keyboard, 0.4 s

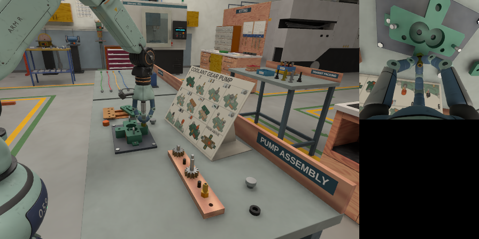R -140 334 802, -2 100 -1, -14 0 99, 6, tips 0 -10 146, 11 7 146, -9 5 145. Base. Camera 409, 1 38 92, 100 -2 0

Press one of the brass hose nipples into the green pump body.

> f9 z6
